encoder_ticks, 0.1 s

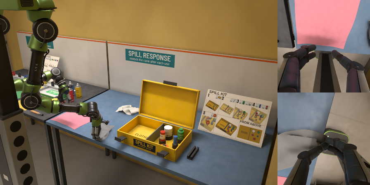R joints 34 -25 99 37 -57 110, 299 -307 863, -5 0 -100, -94 -34 4, 0, tips 0 3 142, 12 13 146, -12 16 145. L joints -15 -11 108 38 -86 106, 380 71 977, 0 0 -100, 0 -100 0, 40, tips 0 29 145, 12 -28 146, -12 -28 147. Torso joints 831. Base. Camera -718 -1299 1736, 78 51 -38, 54 -84 -1
2439,1766,3177,2467,1399,3301,0,0,3,142,12,13,146,-12,16,145,1879,1922,3275,2485,1072,3252,40,0,29,145,12,-28,146,-12,-28,147,831,0,0,2048

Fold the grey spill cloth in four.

2441,1764,3177,2462,1398,3300,0,0,16,134,12,-1,140,-12,4,141,1879,1922,3275,2485,1072,3252,40,0,29,145,12,-29,146,-12,-29,147,831,0,0,2048
